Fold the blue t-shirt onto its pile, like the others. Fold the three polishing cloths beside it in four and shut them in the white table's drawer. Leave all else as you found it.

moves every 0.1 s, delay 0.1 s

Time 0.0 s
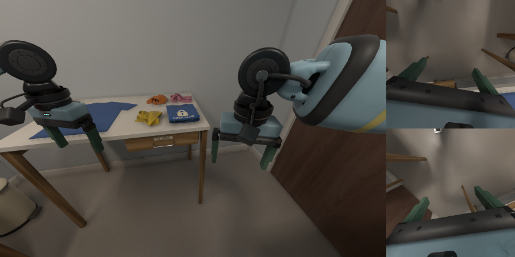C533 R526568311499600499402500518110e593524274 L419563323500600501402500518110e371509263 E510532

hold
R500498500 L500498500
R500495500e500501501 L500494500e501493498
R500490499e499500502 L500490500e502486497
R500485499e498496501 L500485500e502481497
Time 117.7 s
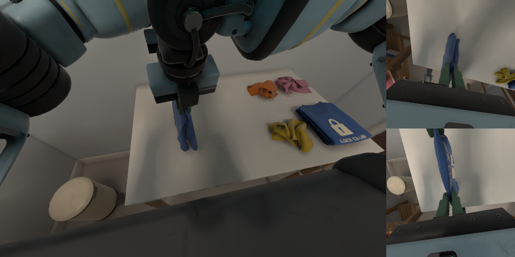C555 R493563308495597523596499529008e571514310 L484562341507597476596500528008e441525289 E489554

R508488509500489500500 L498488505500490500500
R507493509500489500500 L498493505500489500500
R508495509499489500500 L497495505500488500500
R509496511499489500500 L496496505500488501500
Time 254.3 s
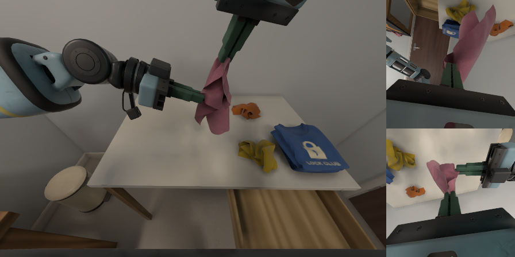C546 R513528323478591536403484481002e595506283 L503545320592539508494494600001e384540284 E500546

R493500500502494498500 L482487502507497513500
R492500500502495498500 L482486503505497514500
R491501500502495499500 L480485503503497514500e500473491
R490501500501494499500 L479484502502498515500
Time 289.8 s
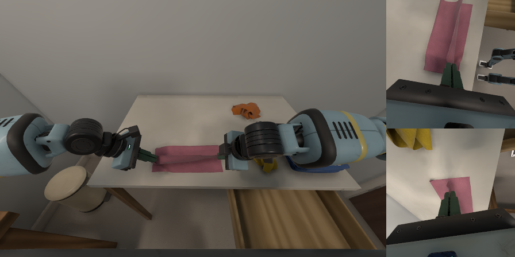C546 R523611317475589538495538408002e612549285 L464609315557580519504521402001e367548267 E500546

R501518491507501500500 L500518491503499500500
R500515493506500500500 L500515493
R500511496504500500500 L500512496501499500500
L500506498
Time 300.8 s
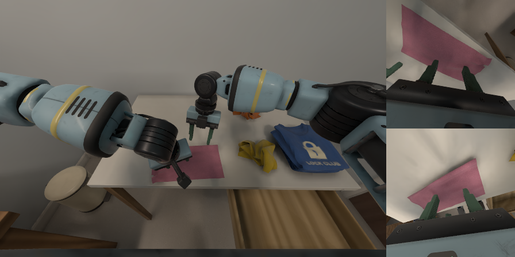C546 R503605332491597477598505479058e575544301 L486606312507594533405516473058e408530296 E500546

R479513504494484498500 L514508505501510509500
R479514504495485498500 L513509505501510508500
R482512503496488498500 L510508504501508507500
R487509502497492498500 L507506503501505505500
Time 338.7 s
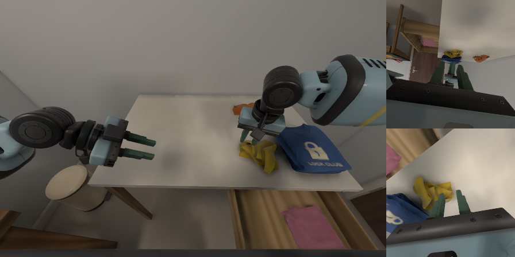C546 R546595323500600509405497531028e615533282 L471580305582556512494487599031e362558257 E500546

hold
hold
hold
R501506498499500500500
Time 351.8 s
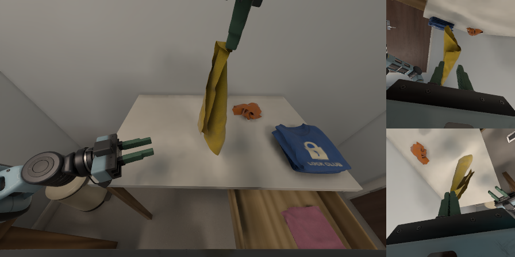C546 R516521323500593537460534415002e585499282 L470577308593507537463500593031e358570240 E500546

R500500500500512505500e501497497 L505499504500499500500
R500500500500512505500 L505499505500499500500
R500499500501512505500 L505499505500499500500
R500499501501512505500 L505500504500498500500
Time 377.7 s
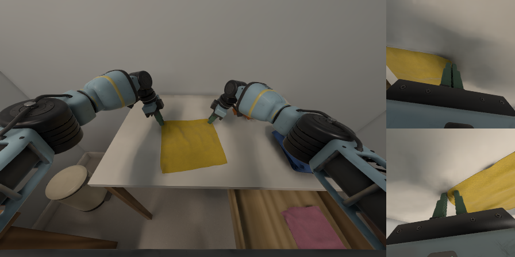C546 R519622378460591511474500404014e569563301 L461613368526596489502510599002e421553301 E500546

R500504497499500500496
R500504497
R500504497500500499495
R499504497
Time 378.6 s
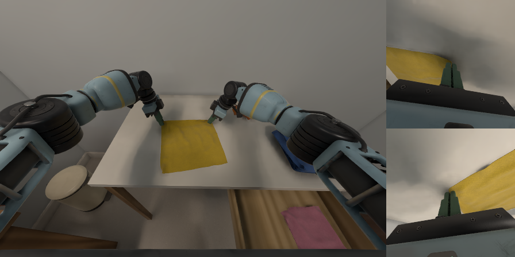C546 R519622377461591511474500404002e572563300 L461613368526596490502510599002e421553301 E500546

R501496495499494500500 L501497497502496500500
R502487491499492500500 L501492493503495500500
R503479487498490500500 L502488487504495500500e471485493
R503477483497490500500 L503484482504495500500
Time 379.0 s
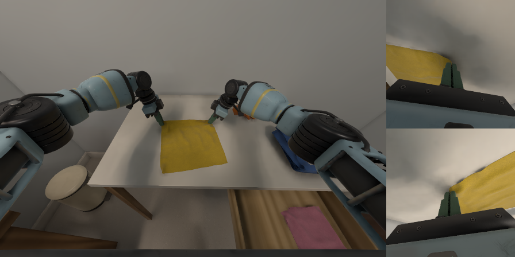C546 R519620374460591507481499402002e573562300 L461612366526596494497507600002e415551300 E500546

R503477480496491500500 L503483479503495500500
R504479479496491500500 L503483479503496500500
R504480480497492500500 L504482479503496500500
R503481480500493500500 L504481479503496500500
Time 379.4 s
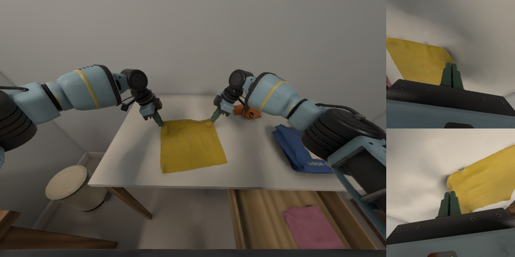C546 R521610366459591497496494400002e580558300 L462605358526597502490501599002e402544296 E500546

R503480479503494500500 L504481479502497500500
R503481479504495501500e527492492 L503481479502498500500e487484491
R503483480505496501500 L504482479503498501500
R504489479506497501500 L504488477504498501500
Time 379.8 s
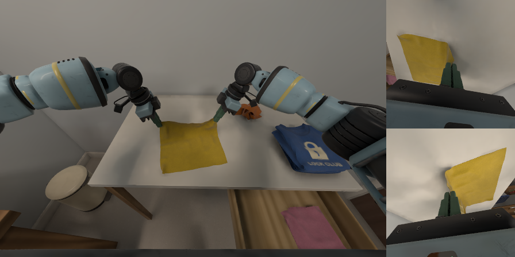C546 R522601357460591496505498400002e590555297 L464596348525596507485496599002e395537291 E500546

R504497477508497501500 L504496476506498501500
R503506478509498502500 L504505477508499501500
R503512479509499502500 L504513478509499501500
R503515480509500502500 L504517479509499501500
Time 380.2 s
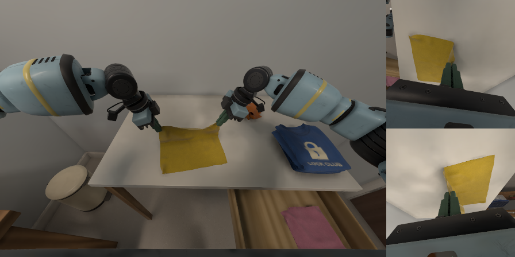C546 R524599348458591506509510401002e603556291 L466594338523596517482487597002e389534287 E500546

R503516481509501502500 L503517480508499501500e495500496
R503517481509501501500e520506484 L503517480508499502500
R503517482508501501500 L503517481508499502500
R503515486506501501500 L503515485506499501500
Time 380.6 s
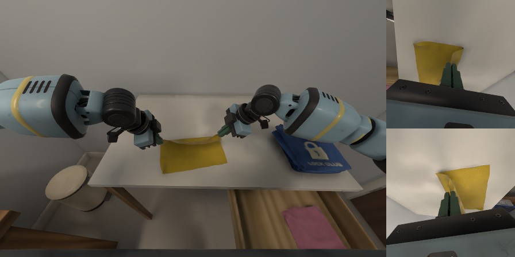C546 R525606339456588519507525403002e613560284 L467602329521593530481473594002e386534285 E500546

R502512490503501501500 L502512490504499500500
R500505495501500501500 L500506495
R500501499 L500502498501500500500
L500500500
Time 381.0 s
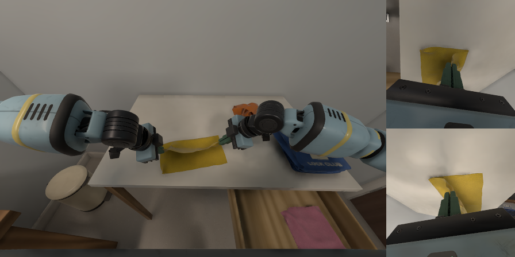C546 R526611334455586525506531405002e617563280 L468607324520591537480467592002e385537285 E500546

hold
hold
hold
R500500500501500500500
hold
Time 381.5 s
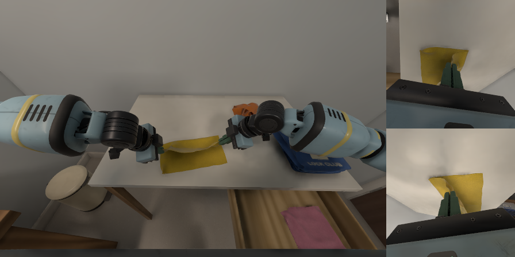C546 R526611334455586525506531405002e617563280 L468607324520591537480466592002e385537285 E500546

R501501498 L500501498501500501500
R502503497502501500500 L499503496502500501500
R503506495503501500500 L499506493503499500500
R504507492504501501500 L499508491504499500500
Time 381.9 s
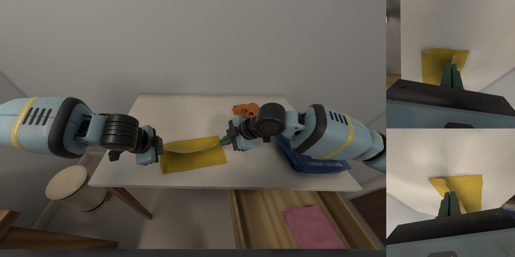C546 R527612333455585528505533406002e618563279 L468608323519590539480464591002e385538285 E500546

R504508491505501501500 L499509490505499501500
R503508491506501501500 L499510490505499502500
R503508491505501501500 L500509490504500501500
R503508490504501501500 L501509489504500501500
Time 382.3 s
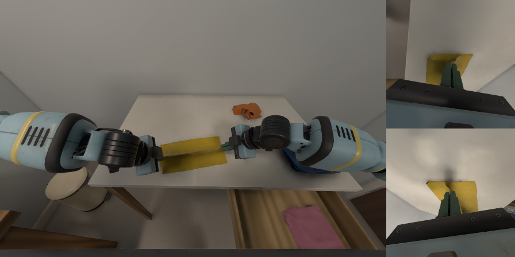C546 R528615330454582535503541409002e621565275 L468612319517587546479458588002e385541285 E500546

R502508489504501500500 L501509489504499501500
R502508490504501500500 L501509489504499500500
R502507492503501501500 L501508491504500500500
R501505493502500501500 L502505493
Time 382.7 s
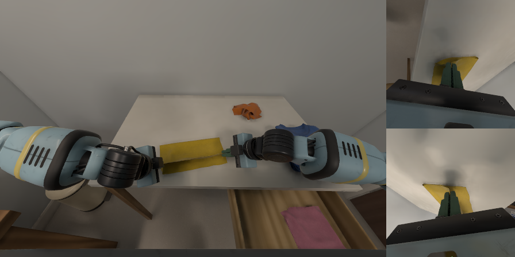C546 R529618325454579540501546411002e624568270 L468616314516584551479452585002e386545286 E500546

R500503496 L501503496501500501500
R500501499501500500500
hold
hold
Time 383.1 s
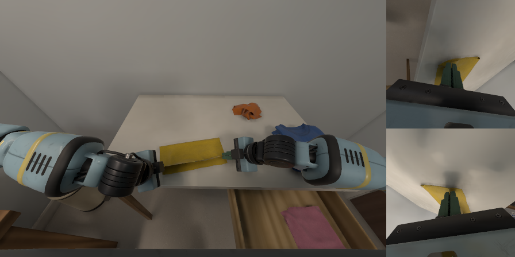C546 R529619324454578542501548412002e625569269 L468617313516584553480451585002e387547287 E500546

R500500499500500500522 L500500500500500500522
R501500498 L500500499
hold
R500500499
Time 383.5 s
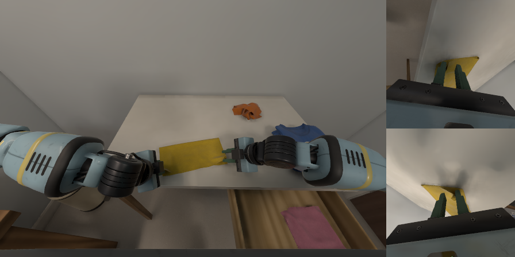C546 R530619323454578542501548412024e625569268 L468617312516584553480451585024e387547287 E500546

hold
hold
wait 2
R500500496 L501499495
R501499492499501500506 L502498491500500500507e502498502
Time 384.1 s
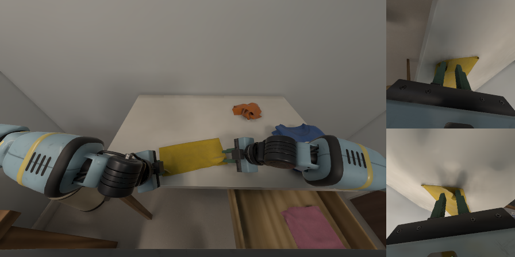C546 R529619323454578542501548412024e625569268 L468617312516584553480451585024e387547287 E500546

R502496490497503499500 L502495491498503500500e500491500
R502492490495506499508 L500491495495507501506e493486495
R501486493493509499500 L496487499492510502500e490480491
R501482496492510498505e494489512 L494484501491511502506
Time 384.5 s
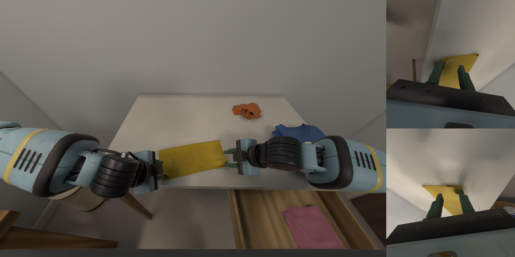C546 R530616319457581540495543410037e626568268 L469614309518586547486455588036e386544286 E500546

R501479498492510498500e493485513 L493481503491511501500
R501478499492510498503 L492479505492510501500
R500483499494507499500 L493484504494508501500
R500487499496505499500 L496488502496506501500
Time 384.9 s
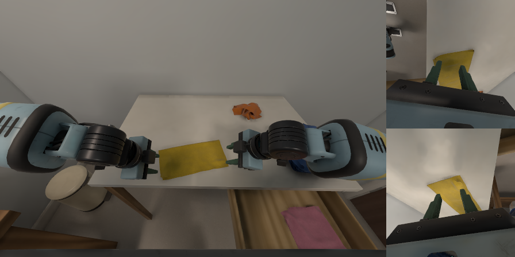C546 R531607318465587536483532407045e623563273 L465606310523592532502466594042e381534281 E500546

R501493500 L498493502
L499498501499501500503
L500501500
hold
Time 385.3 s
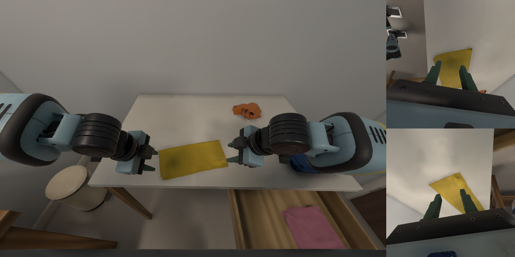C546 R531605318467588535480530407045e622561274 L464603311523593528506470595045e379532279 E500546

hold
hold
R496499498499504500500 L500498504499503501500
R492498497498508501503 L501496509498507501500
R488498496497512502500 L503495514497512501503
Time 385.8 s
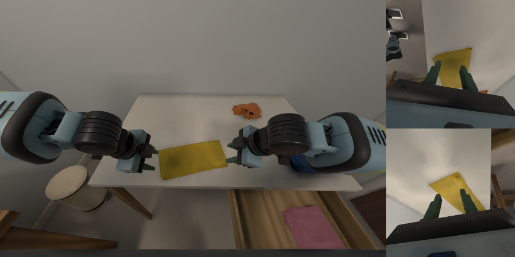C546 R530604317468588535476529407045e622561275 L465603312523593527509471595045e379532279 E500546

R486499495497515502500 L504495518496516501504
R485499494497516501500 L505495519496517502500
R485498495496516501503 L506496518496517502500
R485498496496517502500 L508498516496517501500
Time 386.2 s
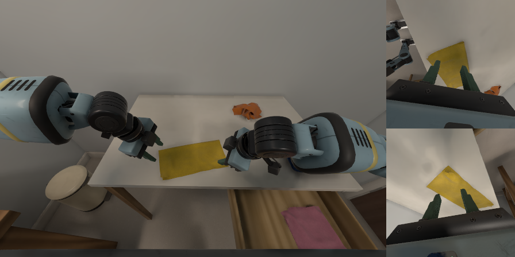C546 R524604315475589538455524414051e615563281 L467600319526595515532477592049e382531282 E500546

R486499496497517502500 L509498516496517501504e515502512
R486500496497517502500 L508499515496518502500e518500513
R486500497496516502504 L509499513496518502500
R486500499496516502500 L510500512496517501500
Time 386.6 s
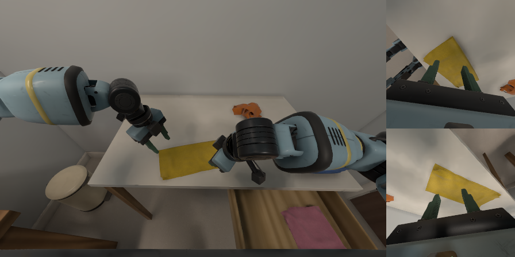C546 R517603313482591538433518427055e605565288 L470600326526597501556484581053e389532287 E500546

R486501499496516502500e478501512 L510501511496517501503
R486501500497515502500 L512502510496517501500
R486502500498514503500 L515503510496517502500
R485505501498513504500 L517506509496517502500
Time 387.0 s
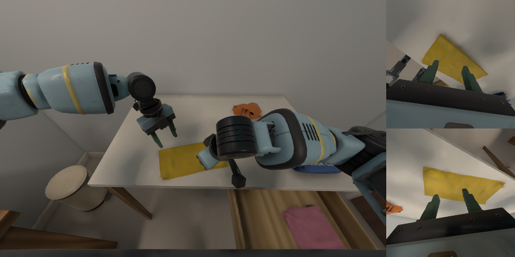C546 R511604313488592537418512445055e595566293 L476600331522597488576491565056e399535293 E500546

R486508501497513503503 L518508509496517501500e532509513
R486509501497513503500 L520511508495517501500e536509512
R486510502498513503500 L522513507495517501503
R487512503498513503500 L524515506496516501500
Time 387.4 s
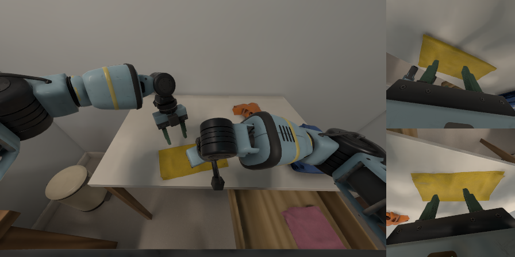C546 R505607313491593535408505462058e587570295 L484604334515596475590496543057e414539299 E500546

R487512503498513503500 L524515505496516501500
R490510503498510503500 L520513503497513501500
R494507502499507502500 L514509502498509501500
R496503501 L507505501499505501500
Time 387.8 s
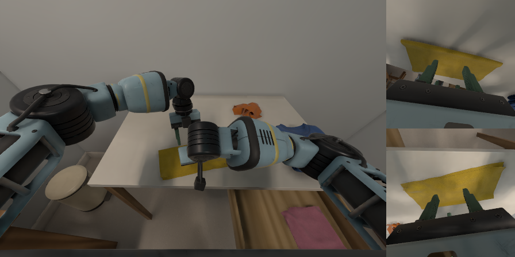C546 R500612314493594533402500479058e580574296 L493610336508594467597500522059e432546302 E500546

R499501500500501500500
R500500500
hold
R500501500
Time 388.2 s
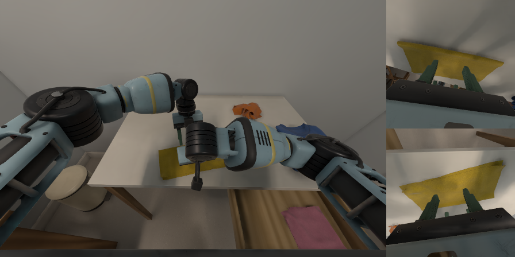C546 R499612315494594534402500481058e579575296 L495611336506594466598501519059e436548303 E500546

R500504499 L500503501
R501507499 L501507501
R501511498 L501512501
R501514498 L501514502
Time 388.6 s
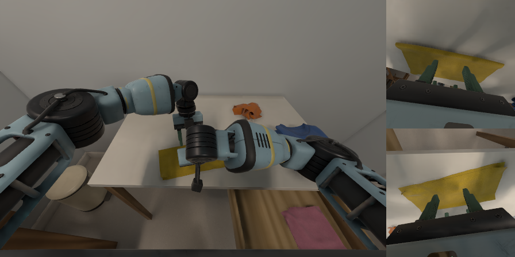C546 R499614314494594534402500481058e579576295 L495613337506594466598501520059e436548303 E500546

R501513498 L501512502e506504500
R501509498 L502509501
R500505499 L501505501
hold
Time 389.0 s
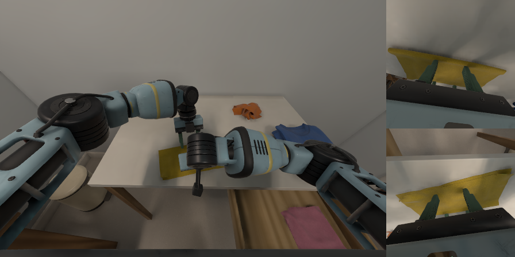C546 R499620313494594533402500481058e580579294 L495618338506594466598501520059e439551303 E500546

hold
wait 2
R500501500 L500501499
R500502501 L500502499
R500502501 L500503499
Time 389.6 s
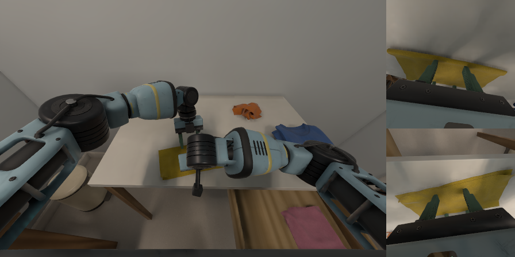C546 R499620313494594534402500481058e580579294 L495618337506594467598501520059e439551302 E500546

R500502501 L500503499
R500503501 L500504499
R500503501 L501504499
R500503501 L501503499
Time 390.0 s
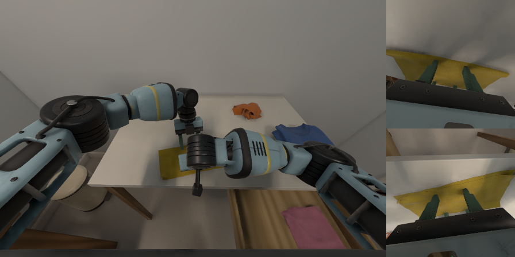C546 R499621314494594534402500481058e580580294 L495620337506594467598501520059e438552302 E500546

R500503501 L500504498
hold
R500503501
L500503500
hold
